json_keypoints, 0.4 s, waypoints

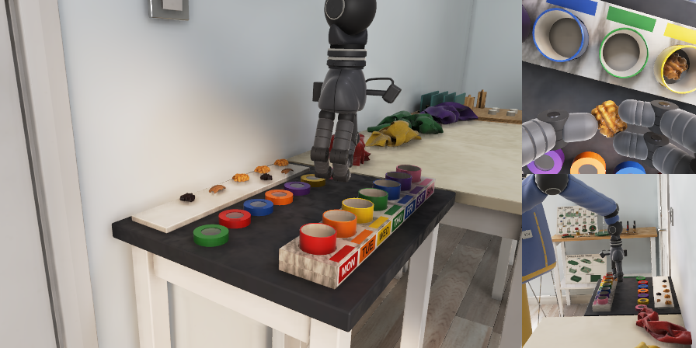R 634 47 70, 1 0 -100, -55 84 0, 15, tips 0 -22 158, 15 17 160, -15 15 159. Camera 122 525 274, 81 -51 -28, -53 -85 1
{"arm": {"points": [632.6, 46.1, 189.9, 643.8, 32.0, 70.0, 624.5, 61.3, 69.9], "thumb": [0.0, -21.5, 158.4], "index": [15.2, 17.3, 160.4], "middle": [-15.2, 14.9, 159.2]}}

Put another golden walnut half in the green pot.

{"arm": {"points": [578.1, 20.5, 184.5, 583.9, 12.0, 64.5, 572.6, 29.4, 64.5], "thumb": [0.0, -19.4, 157.1], "index": [15.2, 15.0, 158.6], "middle": [-15.2, 13.7, 158.8]}}
